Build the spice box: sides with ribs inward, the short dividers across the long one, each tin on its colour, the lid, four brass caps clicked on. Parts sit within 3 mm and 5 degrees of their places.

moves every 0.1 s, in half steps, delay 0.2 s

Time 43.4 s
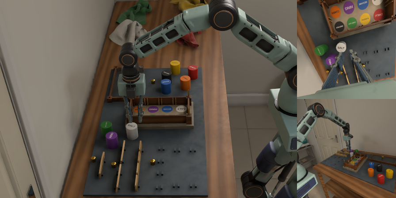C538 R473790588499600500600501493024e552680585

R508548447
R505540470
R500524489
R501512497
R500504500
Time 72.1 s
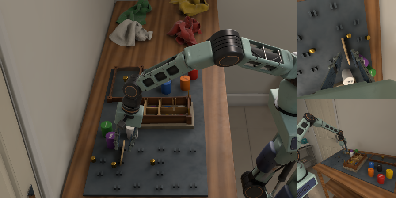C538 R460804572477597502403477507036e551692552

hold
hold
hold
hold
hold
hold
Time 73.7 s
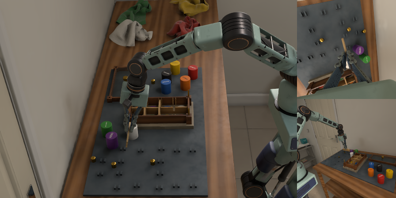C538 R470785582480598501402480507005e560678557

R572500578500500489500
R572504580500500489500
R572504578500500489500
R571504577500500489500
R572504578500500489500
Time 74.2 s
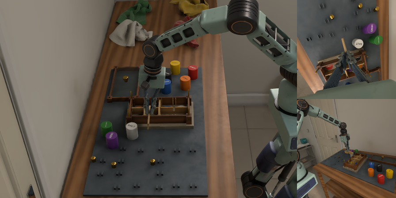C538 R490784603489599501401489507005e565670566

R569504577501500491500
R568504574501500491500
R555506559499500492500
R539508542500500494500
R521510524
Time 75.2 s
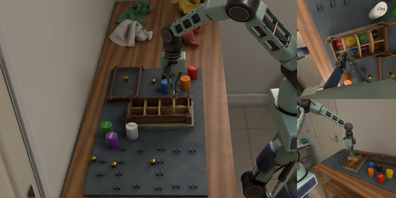C538 R510787626498600500400498507005e566667577

hold
R499506503
R497512503
R497516503
R498520501
R500530500
R500540500
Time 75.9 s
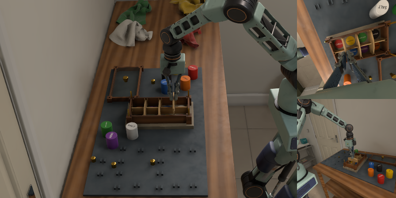C538 R510791627498600500400498507005e564669577

R500538500
R500534500
R500528500
R500520500
R500512500
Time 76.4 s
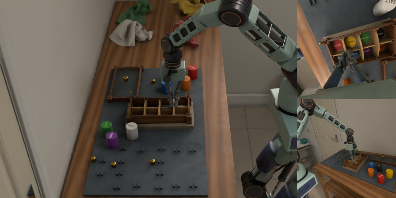C538 R510799627498600500400498507005e560673579

hold
R500506500
R500502500501500497510
R500500500
R500498500500500500500
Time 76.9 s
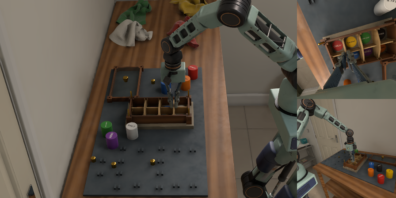C538 R510799627499600500400499507005e559673578

hold
hold
hold
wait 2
R500488500e503498492
R500472504500500500540
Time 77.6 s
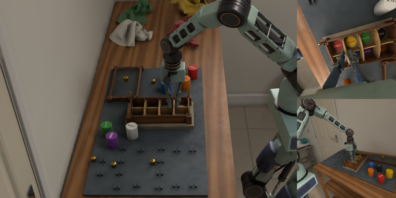C538 R510799627499600500400499507016e560673578

R497460523500498500540
R497454549500498500540
R493466577500496500532
R491482597499494498500
R491496608499494498500
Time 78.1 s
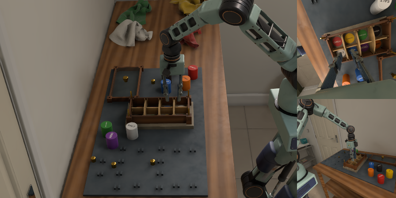C538 R509790634498600500400498505049e561671582

R491504608500494500500
R490508606500494500500
R490510606502494499500
R489510609503494501500
R490510606501494502500
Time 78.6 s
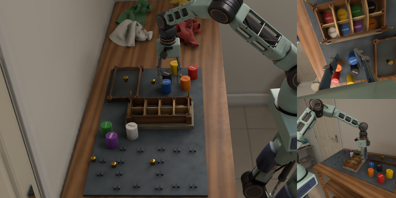C538 R507790662500600500400500500061e553682601

R492510594501496502500e486552564
R492512575501496502500
R494510548
R498510527
R500508511502500499500
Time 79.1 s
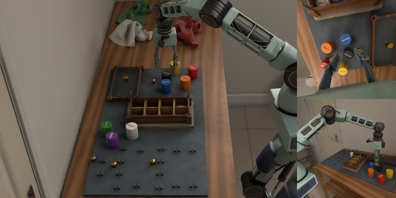C538 R505793685500600500400500495061e550693615

R499504503
hold
R500500500
hold
hold
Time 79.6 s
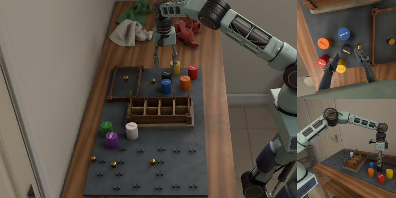C538 R505795689500600500400500495061e549696618

R500512500
R500524500
R500532500
R500530500
R500518500
R500506500
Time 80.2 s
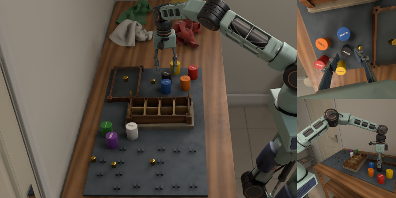C538 R504799689500600500400500495061e548697619

hold
R500500500501500502475
hold
hold
hold
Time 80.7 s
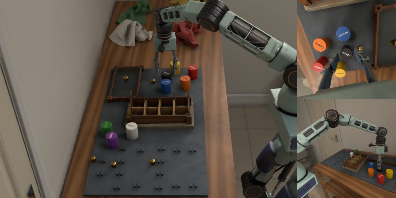C538 R505801689499600501400499495054e548698619

hold
hold
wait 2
R500488500
R499470498
R496444491
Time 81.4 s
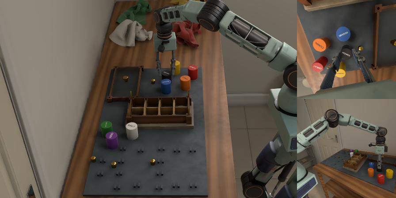C538 R505801689500600500400500495044e548698619

R492424480
R481420460
R471428441
R463446422
R458464414
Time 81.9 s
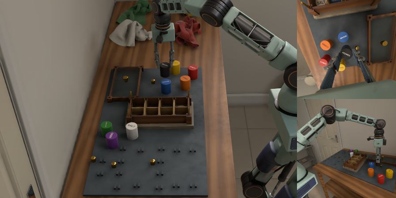C538 R501784682499600501400499495044e551688611

R455484408
R454496406e490494444
R454504406
R454508406
R454510406
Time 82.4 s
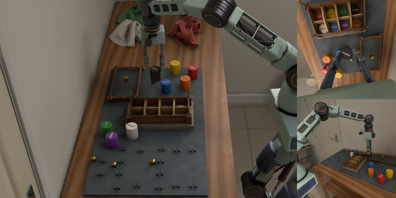C538 R490778658499600501400500495044e550684596

R454510406
R454512406
R456512410
R461512423
R472512442
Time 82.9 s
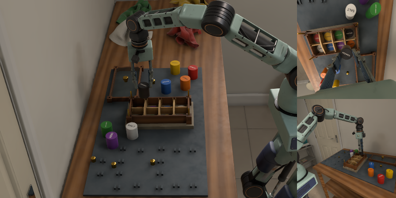C538 R477781633500600501400500495044e548686583

R482510466
R491510484
R498506494
hold
R500500500
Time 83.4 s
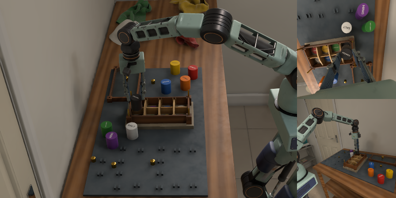C538 R472784622500600501400500495044e546688580

hold
hold
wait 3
R502508499
R503518497
R501532497
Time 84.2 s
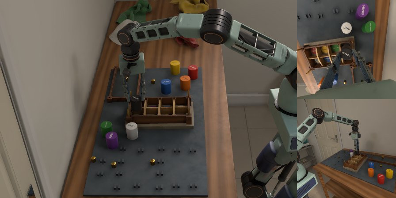C538 R472784622499600500400499495044e546688580

R499540498
R500544500e487522495
R500538500
R500526500
R500516500500498500510
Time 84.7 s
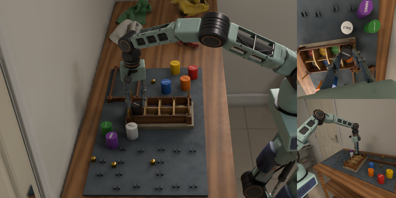C538 R472794621500600500400500495044e544693579

R501508502500498500509
R500502500500500500500
R500500500
hold
hold
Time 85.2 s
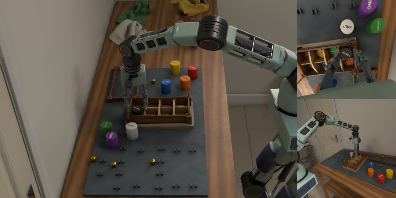C538 R472797621500600500400500494053e543694579

R500486500
R499468498500500500507
R496450486
R493444468
R485462439
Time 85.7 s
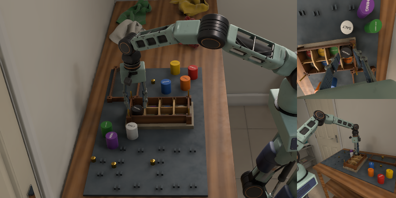C538 R472791620500600500400500494060e545691579

R480490415
R480522415
R483540429
R489542457
R494532481
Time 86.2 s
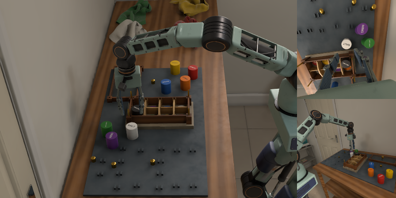C538 R467790601500600501400500494060e545692570

R499518498
R500508500
hold
R500500500
hold
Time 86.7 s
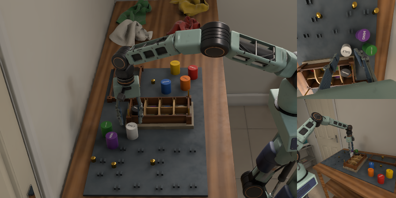C538 R467795599500600500400500494060e544694569

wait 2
R501512502
R501524502498500501500
R500530500
R500526500
R502516499
R500506500
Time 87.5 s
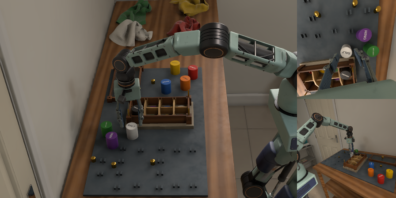C538 R467799599499600499400499494060e543695569

hold
R500500500500500500475
hold
hold
hold
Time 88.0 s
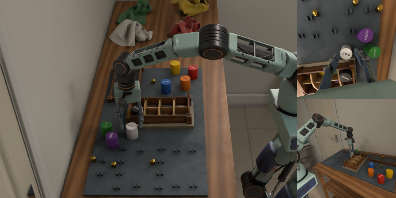C538 R467801599499600499400499494054e543696569

hold
hold
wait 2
R500486500
R503468501
R514440507
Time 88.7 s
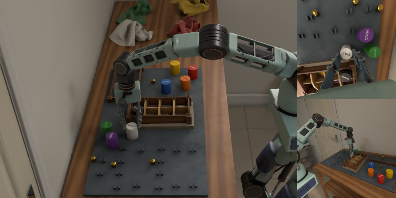C538 R467801599500600499400499494044e543696569

R529422518e529452497
R551424535
R573444550
R587470557
R593486561
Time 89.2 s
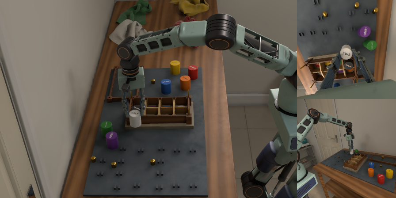C538 R475784604499600500400499494044e552682570

R595496562
R593500563
R593502561
R591502562
R583502554
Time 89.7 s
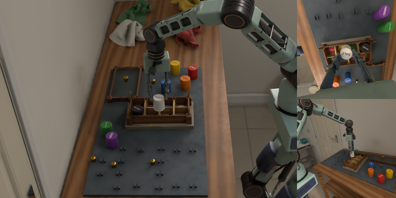C538 R500781621499600500400499494044e565669576

R569504545
R542508528
R521510515
R509508505
hold
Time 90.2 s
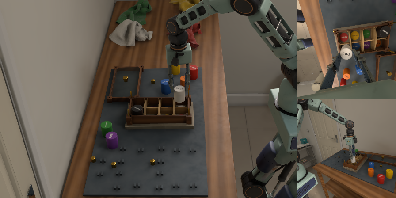C538 R517783633499600500400499494044e570664581

hold
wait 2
R497508503
R495518504
R497530503
R500538500
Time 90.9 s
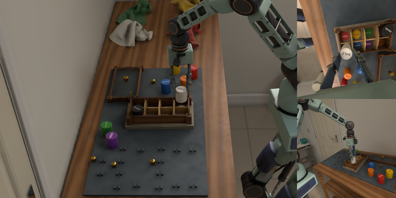C538 R518785634500600500400500494044e569665582

R500542500e473520498
R500540500e473520498
R500528500e484514502
R500516500502500499510e493508503
R500506500500500500509
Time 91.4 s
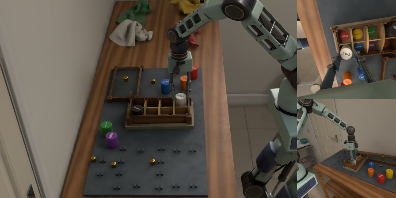C538 R518795634500600500400500494044e563670582

hold
hold
hold
hold
R500488500
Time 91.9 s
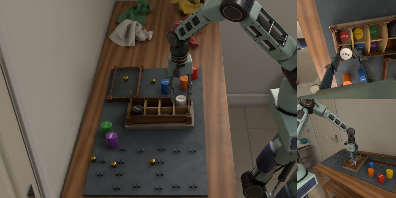C538 R518796634500600500400500494053e563670583

R501472502
R504452509500498500500
R507440521499496498507
R513448547500490500500
R520472570500482500500
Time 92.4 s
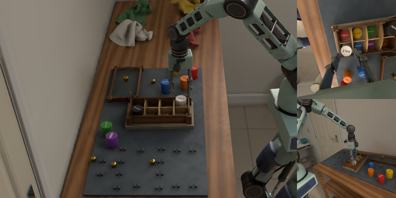C538 R518787636500600500400500493055e567666583

R524494588500478500500
R526510598500476500500
R526518600500476500500
R529520601502476499500
R528518599502478499500
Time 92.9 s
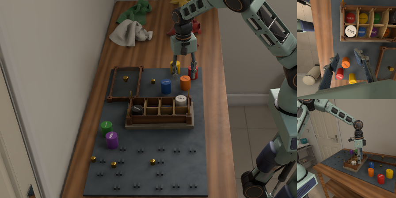C538 R525785659500600500404500473060e566669597

R528518599500478500500
R527520601501476502500e490534569
R526520600503476501500
R522518584503480501500
R520516568501484502500
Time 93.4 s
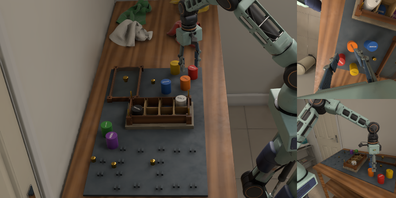C538 R532791686500600500412500453060e563677615

R512514545500490500500
R505512522502494499500
R500508506
R501504502
hold
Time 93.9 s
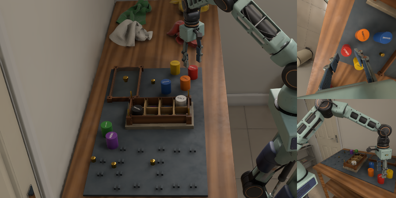C538 R535794697500600500416500445060e563682624

hold
hold
R500512500
R498524501
R498532501
R498530501
